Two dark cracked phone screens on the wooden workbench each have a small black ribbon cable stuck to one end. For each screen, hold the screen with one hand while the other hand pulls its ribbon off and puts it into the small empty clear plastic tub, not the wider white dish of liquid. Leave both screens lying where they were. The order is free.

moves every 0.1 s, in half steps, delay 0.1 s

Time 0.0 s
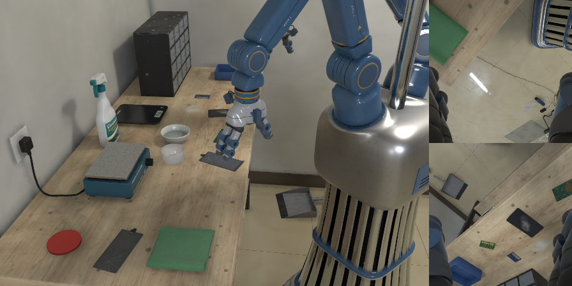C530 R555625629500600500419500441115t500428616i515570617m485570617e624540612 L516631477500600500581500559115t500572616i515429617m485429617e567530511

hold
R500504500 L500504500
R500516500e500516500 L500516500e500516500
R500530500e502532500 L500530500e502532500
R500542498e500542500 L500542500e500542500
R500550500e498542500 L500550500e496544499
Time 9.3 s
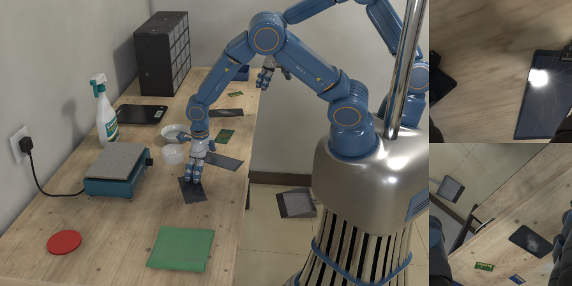C530 R555652629500600500419500441115t500428616i515570617m485570617e624568612 L485692545503600507537492592115t500589603i516413606m485413606e533578532

L531502517503486497500
L528502514503490497500
L526502512
L523502509502498498500
L519502508
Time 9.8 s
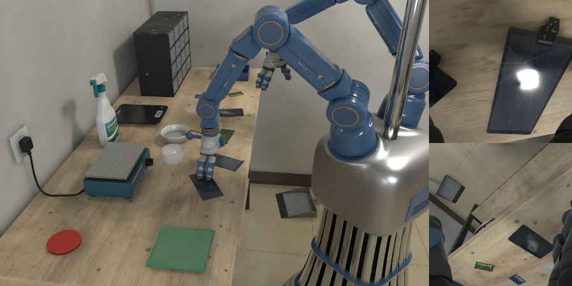C530 R555652629500600500419500441115t500428616i515570617m485570617e624568612 L493692549503600508529492595115t500589603i516413606m485413606e536575534

L511502505
hold
hold
R500502482 Lt500489509i500519511m499519511
R501506461500502502500 Lt500474513i500526511m499526511
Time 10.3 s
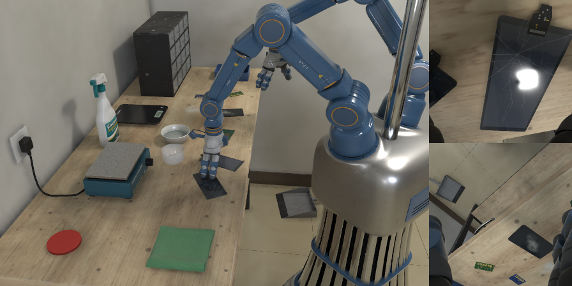C530 R555652629500600500419500441115t500428616i515570617m485570617e624568612 L495692550503600508529492595115t500589603i516413606m485413606e537574534

R501510443499502504500 Lt500471512i500529511m500529511
R499514430497502503500 Li500525507m500525507
R498516418497502503500 Lt500485501i500522505m500522505
R496518409 Lt500488500i500521504m500521504
R493518404498502502500 Lt500488500i500520504m500520504
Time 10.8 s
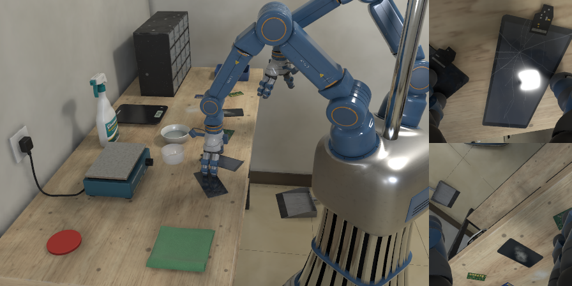C530 R555655612497600498418497443115t500428616i515570617m485570617e625565606 L495690550501600505528495596107t500560616i515431614m485431614e538573535

R491522406497504503500 L505512505t500488500i500520503m500520503
R479524411 L505506507t500488500i500518503m500518503
R466526414497502503500 L505498507t500488500i500517502m500517502
R455528418497502503500 L503486503509508496500t500488500i500515501m500515501e504496472
R447530427497502503500 L500474500506516499500t500488500i500500501m500513501
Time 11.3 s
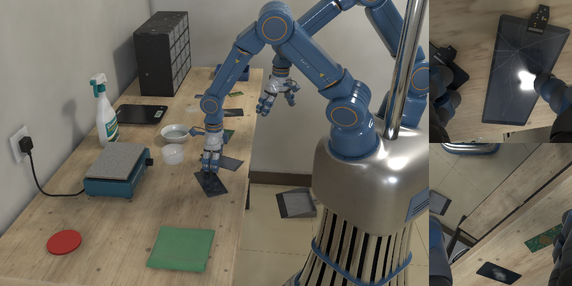C530 R550661587494600497417494445115t500428616i515570617m485570617e619566596 L495689550502600506528494596074t500544616i515446617m485448617e538573534

R439530433497502503500 L497462497504524501500t500488500i500495500m500512500
R434532438497502503500 L492456498502532502500t500488500m500512500
R433534442497502505500 L485454495500538502500t500488500m500512500
R437538445 L475454492500542502500t500488500m500512500
R447542453499502504500 L466460486498544502500t500494500m500512500
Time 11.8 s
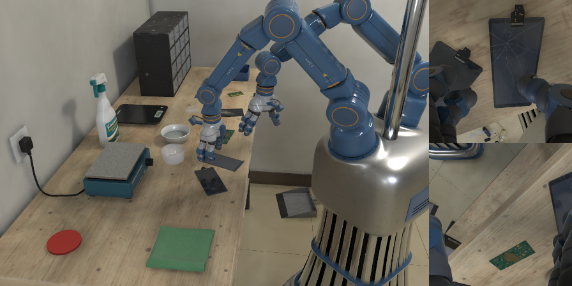C530 R534670568492599495416490447115t500428616i515570617m485570617e604578585 L493679550503600507552492585049t500527616i515447617m485465617e543569529

R457544462499504504500 L458468484498544502500t500495500m500513500
R469546475497502503500 L455474492500546502500t500499499i500501500m500508500
R481546485497502503500 L457474501499548504500t500493497i500507500m500503498
R491540494 L481478520497548503500t500499499i500503500m500503499
R498530498500500502500 L506482536498548502500i500507500m500505500
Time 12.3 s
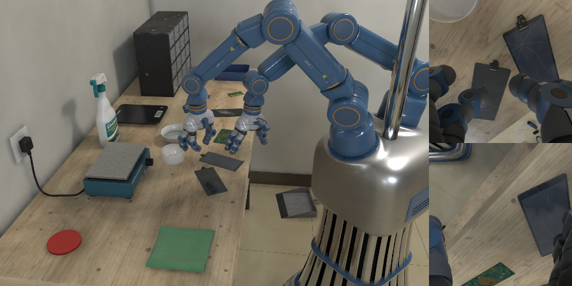C530 R523683559489599493415487449115t500428616i515570617m485570617e594591579 L482670547503600505583495555034t500519616i515448617m485478618e541570528

R502516500 L519490543498546502500t500501501i500510500m500504500
L524500540498546502500t500501501i500512500m500504500
R500500500 L520514531498546500500i500512500m500502500
R500500500 L515522524500544500500i500512500
L511528517500542500500i500512500
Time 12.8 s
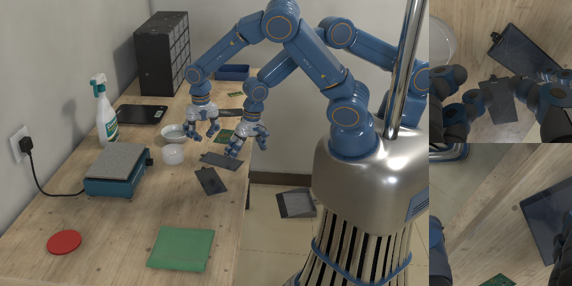C530 R523687559488599493415486449115t500428616i515570617m485570617e593593579 L486669557503600501599497513026t500519616i515460617m485482617e542570530

L506528508498540500500i500512500
L503528503498536500500i500512500
L500524500500532500500i500512500
L500520500500522500500t500495498i500503499m500504499
L502516500t500489494i500506496m500509495
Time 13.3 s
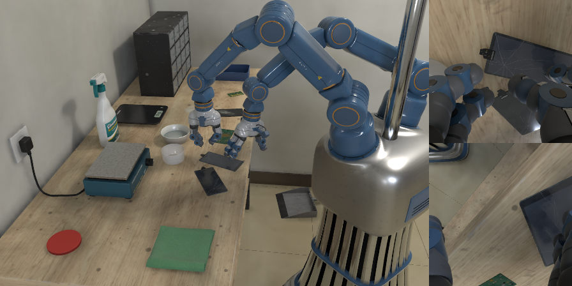C530 R523687559488599493415486449115t500428616i515570617m485570617e593593579 L487677560503600499597496477018t500519616i515475618m485482617e538573532

L502508500500502500500t500501500i500505500m500499500
Lt500499499i500504499m500501499
Lt500497499i500506499m500503499
Lt500504502i500500501m500497502
R500502500 Li500501501
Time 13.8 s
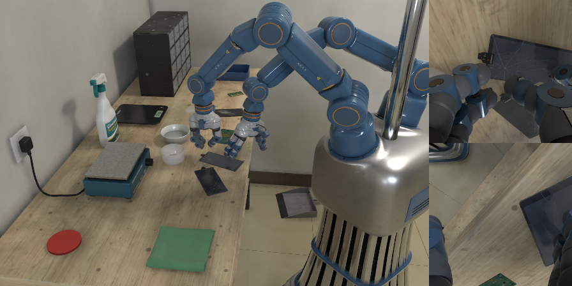C530 R523687559488599493415486449115t500428616i515570617m485570617e593593579 L488679560503600498596496473008t500515614i515482616m485486616e537574532

R500512500 L498500500500500502500
R502524500500500502500
R502528500 L498498502
R500526500 L500498502m500499500
R500520500
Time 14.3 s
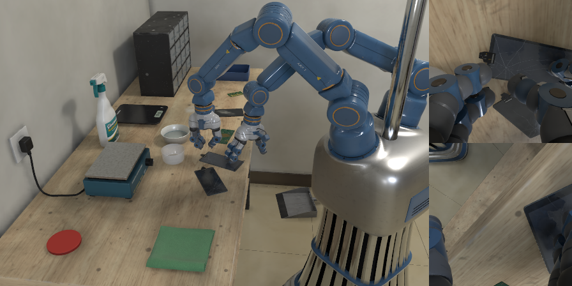C530 R523691559488599493415486449115t500428616i515570617m485570617e592595579 L487679560503600498596497473014t500519616i515482617m485483618e537574533

R502514498
R509512496
R516510491
R523508489
R523506489i501496502m501497502e505492485 L500500498
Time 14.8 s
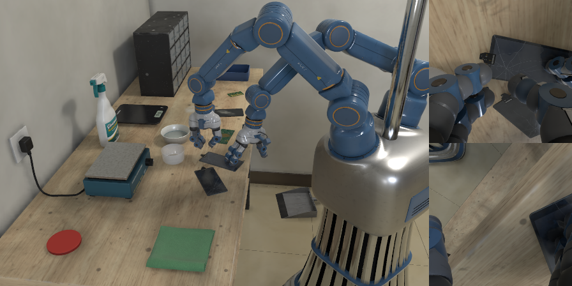C530 R524694558486599492415484450115t500428616i514573616m484573616e592595579 L487679560503600498596497473014t500519616i515483617m485483617e537574533

R516506493i502495502m502496502e501498486
R509506498m502495503
Ri502494503m502494503
Rm502494503
Ri501493503m501493502 L500502500
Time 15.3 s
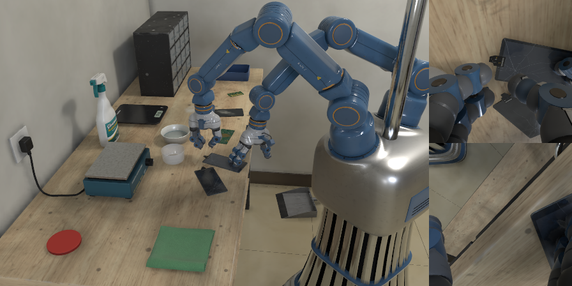C530 R526694557486599492415484450115t500428616i515573616m485573616e593593577 L487679560503600498596497473014t500519616i515483617m485483617e537574533

Ri501493503 L497514497500498500500
Ri501493503m501493502 L493526496
Ri501493503m501493502 L493534496500498500500
Rm501493503 L495536497
Ri501492503 L497534497
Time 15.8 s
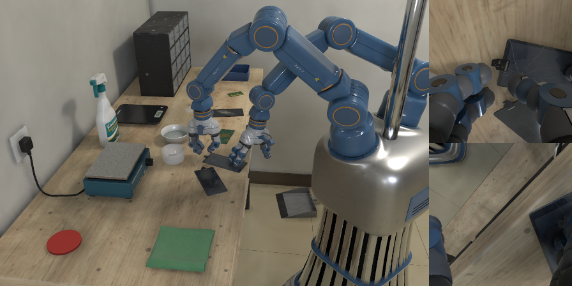C530 R526694557485599492415483450115t500428616i515572617m485571616e593593577 L486685559503600498597497474014t500519616i515483617m485483617e534577534

L498526498
Ri501492504m501493503 L498520498
L500512498
Ri501492504m500493503 L500508500
hold
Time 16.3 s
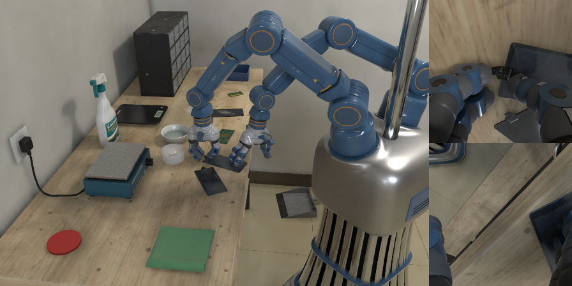C530 R526694557485599492415483450115t500428616i515572617m485571617e593593577 L486690559503600498597497474013t500518615i515483617m485482617e531580535

Ri501491503
Lt500501501
Lt500499501i500502500m500503500
Rm500494503 Lt500496501i500505500m500506501
hold
Lt500496501i500506503m500507502
Lt500495500i500506502m500508500
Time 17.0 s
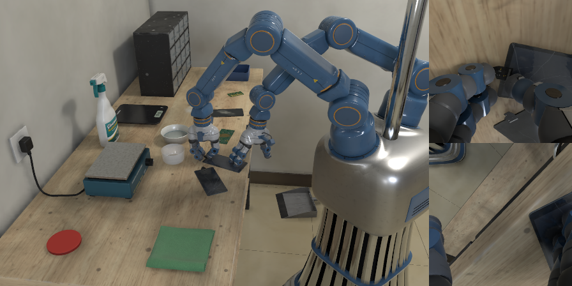C530 R526694557485599492415483450115t500428616i515570617m485570618e593593577 L486690559503600498596497474006t500515616i515486618m485486619e531580535

Lt500495500i500507501
Lt500499499i500505499
Lt500497498i500502499m500501500
Lt500495497i500504499m500503499
Rm500495502 Lt500493496i500505498m500505498
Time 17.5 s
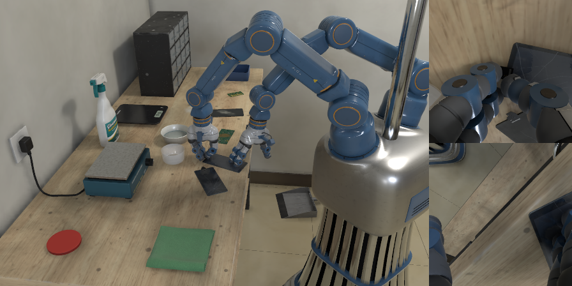C530 R526694557485599492415483450115t500428616i515570617m485570618e593593577 L485690559502600499597498474000t500512615i515492619m485492619e532580535

hold
hold
L502510498
Ri500493503
L502508500
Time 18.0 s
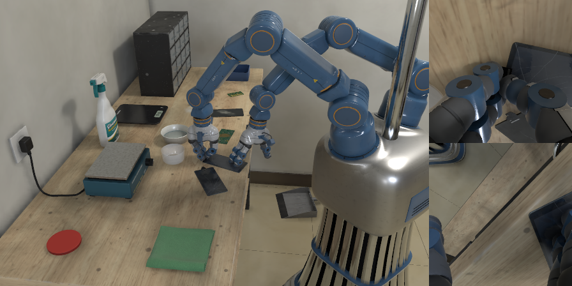C530 R526694557485599492415483450115t500428616i515570617m485570618e593593577 L485690559502600499597498474000t500509615i516493619m485496618e532580535

Rm500496501 L502504500
Ri500494503 L502498500
L500492500
L498484502500500500500
L498476502
L498472502
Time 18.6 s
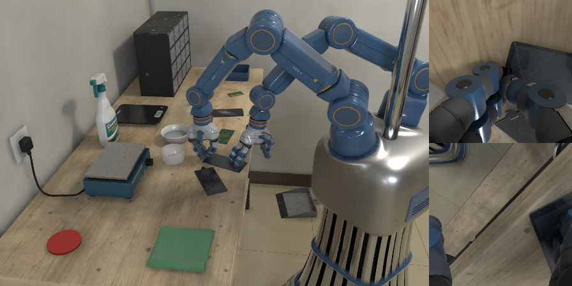C530 R526694557485599492415483450115t500428616i515570618m485570617e594593577 L485688559502600499597497474000t500509614i516493619m485496618e533578534

Ri500494502 L498468502
L498468500
L500480500
L500494500
Ri501494502
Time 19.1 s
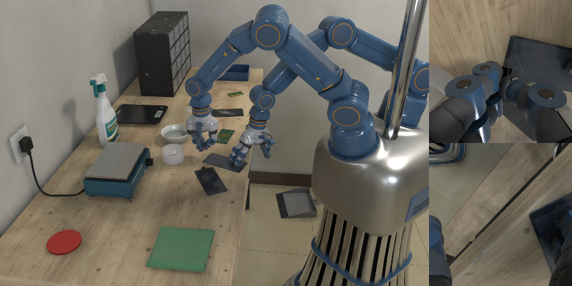C530 R526694557485599492415483450115t500428616i515570618m485570617e593593577 L485681559502600499597497474000t500509614i516493619m485496618e535575533

hold
Rm501497502 L500498500
R497508505 L498484500500504500500
R490508510i500494502 L492468498500508500500
R487510511i499495502 L472464498500512500500
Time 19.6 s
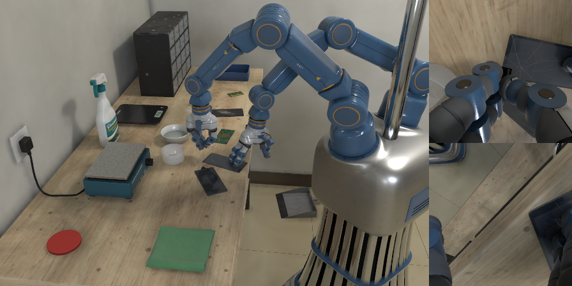C530 R526693557485599492415483449115t500428616i517570617m487569618e593593578 L485678559502600498596497472000t500509614i516493619m485496618e536575533

R485508511m498498501 L449470499502516500500
R490494508 L433482497502518500500e474528496
R496478501501502496500i498496502 L423492495502518502500e465540500
R494460488496512501500i498498501m498499500 L427500496502518502500e462544504
R491448475490524508500i499503499m499502499 L439506497500518502500
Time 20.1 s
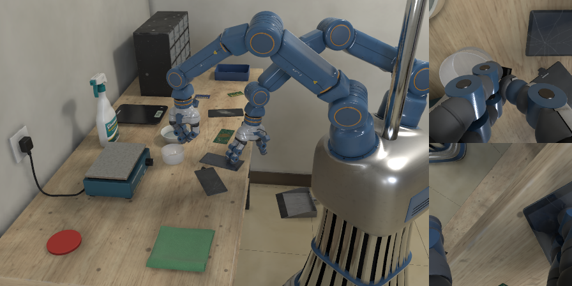C530 R522689558485598491414483453115t500428616i515566619m485568619e593593578 L467673559501600500590499456000t500509614i516493619m485496618e530582532

R485450466485532511500 L451514497500518502500
R480458461481534512500i500504499 L464520498502518500500
R482468461479534512500 L478524499502514500500
R483474465479534512500i500501499 L492522498502510502500
R486480472481530510500 L500512500
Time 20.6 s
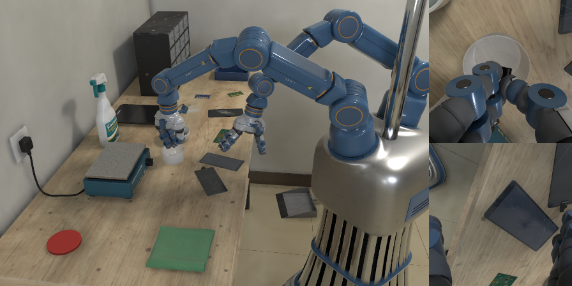C530 R518679549472594482407469483115t500428616i515571618m484570618e597587576 L458677558501600500583499444000t500509614i516493619m485496618e524590534

R491486477482526508500
R495492487488516506500
hold
hold
hold
Rt500505500i500494500m501495499 L500512500498502500500t500497498i499503498m500501500
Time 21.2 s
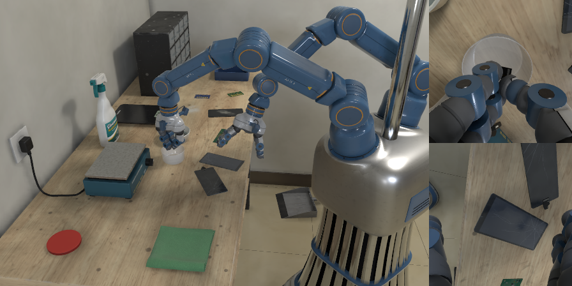C530 R516676545464590478407463501115t500428616i515570617m484570618e599585575 L458678558500600500582500443000t500509614i516493619m485496618e524591533

Rt500511500i500488500m501489499 L500524502t500502500i499498500m500496501
Rt500512500i500488500m500489499 L500518502t500508501i499492499m500492500
Rt500511499i500489499m500490499 Lt500510502i500488500m500488499
Rt500511500i500489500m500489500 Li500492498m500489500
Rt500511500i500488500m500488500 Li500489501m500489500
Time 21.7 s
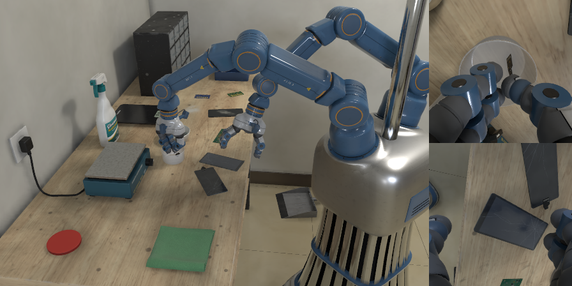C530 R516676545464591478407463501095t500440616i515558618m485558617e599585575 L458682558500600499582500442000t500514615i515491618m485493618e523592534

Rt500512500i500488500m500488500 Li500494499m500493500
Rt500511500i500488500m500488500 Li500496500m500496500
Rt500511500i500488500m500488500
Rt500511500i500488500m500488500
Rt500512500i500488500m500488500
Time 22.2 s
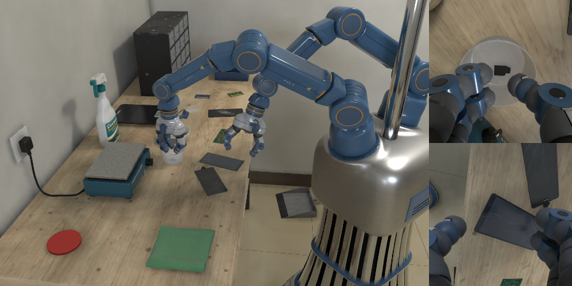C530 R516676545464591478407463501065t500455616i515542617m485543617e599585575 L458682558500600499582500442014t500519616i515483617m485483617e523592534

Rt500512500i500488500m500488500
Rt500513500i500488500m500488500
Rt500513500i500487500m500487500
Rt500513500i500488500m500487500
Rt500506497i500495498m500495498
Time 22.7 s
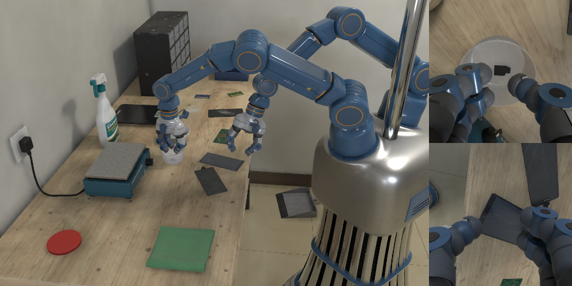C530 R516676545464591478407463501032t500472617i515526618m485527618e599585575 L458682558500600499582500442014t500519616i515483617m485483617e523592534

Rt500503499i500497499m500497499
R500498500t500503499i500497499m500497499
R500484500t500499501i500500501m500500501 L500488500
R498468500498502500500t500501500i500499500m500499500 L500474500
R483460492491510502500t500508496i500493497m500493497 L502460498500504500500
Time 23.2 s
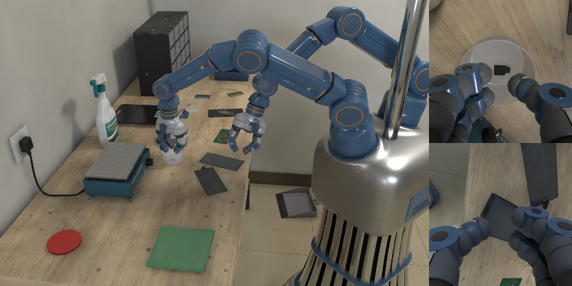C530 R516675545464591478407463501018t500479615i515519617m485520617e599585576 L458681558500600499582500442014t500519616i515483617m485483617e523592534

R462460485484520507500t500501500i500499500m500499500 L505450497500508500500
R440474476478526507500t500505498i500495498m500495498 L512442492500510500500
R425492469474530506500t500497502i500501501m500502501 L522438484500512500500
R428508455470532507500t500501500i500499500m500499500 L537446471498512498500
R442514438467532509500t500498501i500501501m500501501 L552462462498514498500
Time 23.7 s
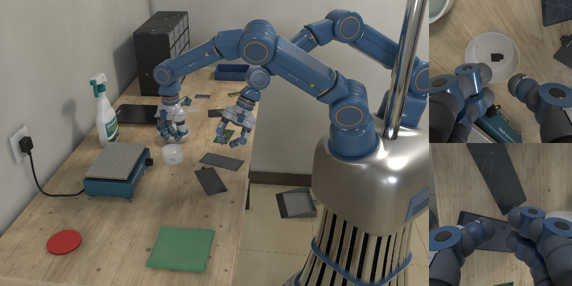C530 R504668541455585471411461525011t500483614i515516616m485516616e596589574 L461667557500600499577500436014t500519616i515483617m485483617e528584531

R470516424465532509500t500501500i500499500m500499500 L563482459498514500500
R498518418466532507500t500505498i500496498m500496498 L565500457498514500500
R515522423464530504500t500499501i500501501m500500501 L558516460500514498500
R519524433464528504500m500501501 L549530466500514498500
R515532450464524504500 L534540477498514500500
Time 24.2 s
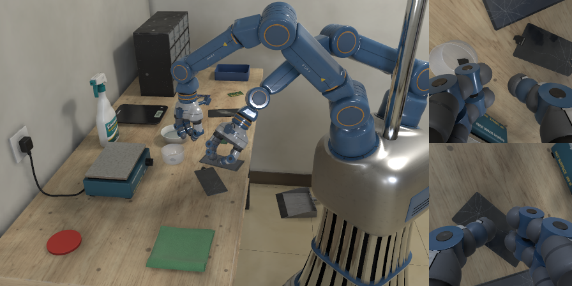C530 R498672521441571462426471561008t500484614i515515616m485515616e593597567 L477664546500600499568499427014t500519616i515483617m485483617e540572524

R512538466466520505500 L522544486498514500500
R506534483475516503500 L512544492498512498500
R504528493484510500500 L505540495498512498500
R501518496492504500500 L503534497500508500500
L502526500500506500500
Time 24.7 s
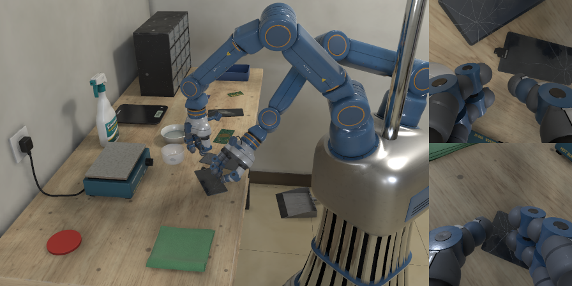C530 R500681513432558456439488578013t500481616i515517618m485517617e588605575 L482675542501600497558497419014t500519616i515483617m485483617e539573522

L502514500
R502500500 L500504500
hold
hold
R500512498 L500512500
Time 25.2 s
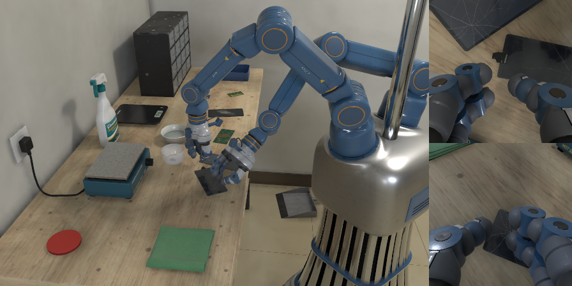C530 R500682513431558456439489579013t500481616i515517618m485517617e588606576 L482679542501600497556497417014t500519616i515483617m485483617e537575523

R502522498498500502500 L500528500502498502500
R502526498 L500536500
R502524500 L500536500
R500518498 L502532498
R500514498 L502526498
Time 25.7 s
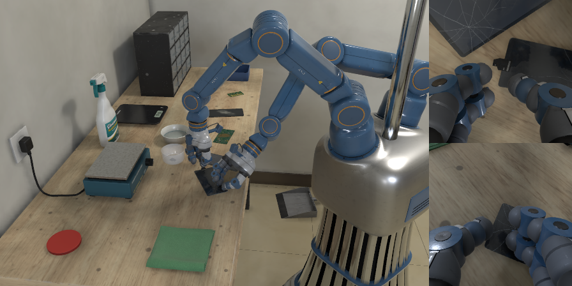C530 R501687512431557455439489579013t500481616i515517618m485517617e586611577 L482686542500600498556498417014t500519616i515483617m485483617e534578523

R500510500 L500520498
R502510500 L500514500
R500508500
hold
hold
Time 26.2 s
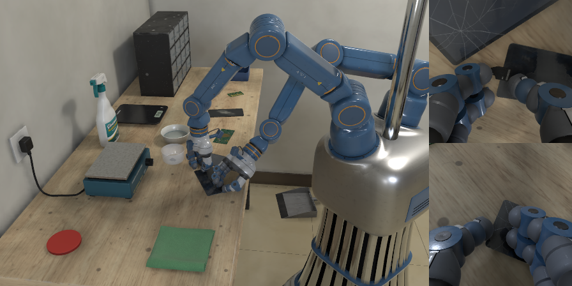C530 R501689512431556455440489579013t500481616i515517618m489517617e585613578 L483690542500600497556497418013t500518615i515483617m485483617e532580524

Rm496501501
Rm495501501 Lt500498501i500503500m500503500
Lt500496501i500505501m500505501
Rm494501501 L498508502i500506502m500506502
Lt500495500i500507502m500507502
Rm493502501 Lt500495500i500508500m500508500
Lt500495500
Rm492502501 Lt500498499i500502500m500502500
